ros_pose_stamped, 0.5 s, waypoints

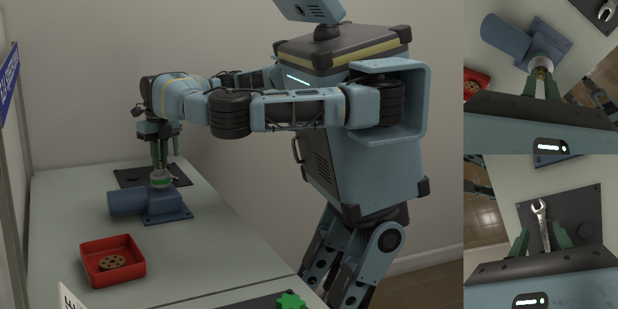R 463 -314 96, -5 31 -95, 99 17 0, 48. L 504 -73 151, 0 0 -100, -88 -47 0, 16. Base. Camera 575 1161 570, -21 -93 -31, -98 22 0
right_pose: {position: {x: 0.4632, y: -0.3142, z: 0.0956}, orientation: {x: -0.636, y: -0.756, z: -0.103, w: 0.120}}
right_gripper: {position: 0.0483}
left_pose: {position: {x: 0.5040, y: -0.0725, z: 0.1515}, orientation: {x: -0.856, y: 0.516, z: 0.001, w: 0.002}}
left_gripper: {position: 0.0163}
base: {forward: 0.0000, left: 0.0000, turn_left: 0.000}

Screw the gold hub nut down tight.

right_pose: {position: {x: 0.4624, y: -0.3148, z: 0.0948}, orientation: {x: -0.636, y: -0.756, z: -0.103, w: 0.120}}
left_pose: {position: {x: 0.5037, y: -0.0729, z: 0.1517}, orientation: {x: -0.469, y: 0.883, z: 0.000, w: 0.002}}
left_gripper: {position: 0.0123}
base: {forward: -0.0006, left: 0.0000, turn_left: 0.000}
